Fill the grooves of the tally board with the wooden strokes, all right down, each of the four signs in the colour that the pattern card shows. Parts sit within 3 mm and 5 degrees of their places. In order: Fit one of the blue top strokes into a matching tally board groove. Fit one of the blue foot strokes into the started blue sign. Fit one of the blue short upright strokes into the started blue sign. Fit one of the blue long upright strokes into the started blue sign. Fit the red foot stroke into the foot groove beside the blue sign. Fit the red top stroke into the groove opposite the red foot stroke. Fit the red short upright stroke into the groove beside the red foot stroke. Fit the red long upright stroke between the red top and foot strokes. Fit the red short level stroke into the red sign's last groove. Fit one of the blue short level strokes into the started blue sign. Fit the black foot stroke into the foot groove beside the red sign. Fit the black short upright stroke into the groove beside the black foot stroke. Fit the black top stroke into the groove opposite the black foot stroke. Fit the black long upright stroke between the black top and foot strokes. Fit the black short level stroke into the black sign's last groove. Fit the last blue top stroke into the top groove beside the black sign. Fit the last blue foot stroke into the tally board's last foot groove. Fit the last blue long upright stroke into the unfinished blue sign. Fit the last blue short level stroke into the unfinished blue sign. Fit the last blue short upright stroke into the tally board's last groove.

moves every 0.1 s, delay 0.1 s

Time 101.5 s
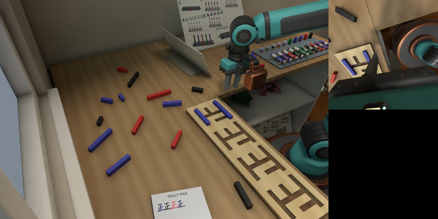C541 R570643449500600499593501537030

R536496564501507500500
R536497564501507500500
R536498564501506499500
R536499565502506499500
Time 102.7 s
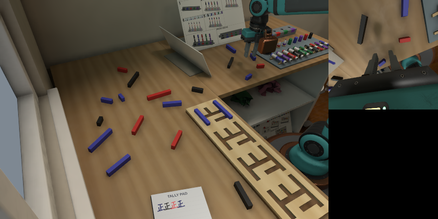C541 R606643512499600499599501516030

R533510560501506499500
R528517552501506499500
R521522537
R513524522
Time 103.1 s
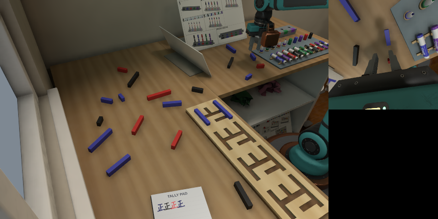C541 R617647531499600499600501509030

R507519510
R503511503501501500500
hold
hold
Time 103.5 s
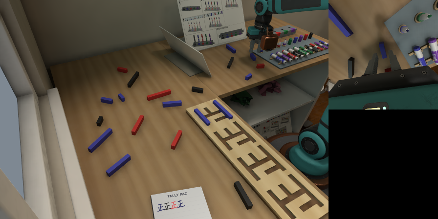C541 R619653535500600499600500508030

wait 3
R500499499
R499500499
hold
hold
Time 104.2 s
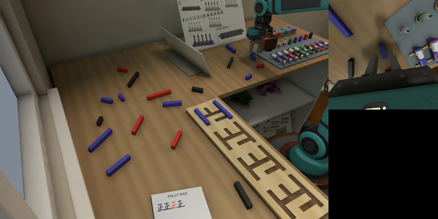C541 R619653535500600500600500507030

hold
R501505499
R501512499
R501515499
R500514499
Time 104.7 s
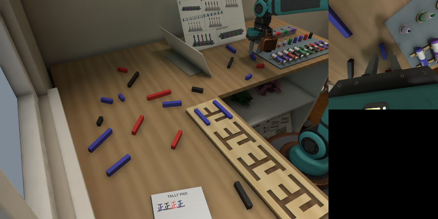C541 R619655535500600500600500507030

R501508499
hold
hold
R500499499
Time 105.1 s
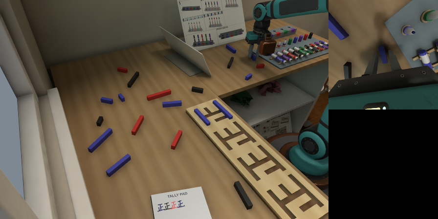C541 R619659535500600500600500507030

hold
hold
R500499499500499500470
hold
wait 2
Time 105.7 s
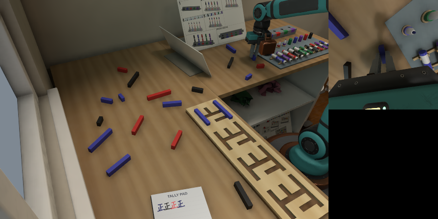C541 R619659535500600500600500508013

hold
hold
R500488500
R499476498501501500500
R495462488501504500500
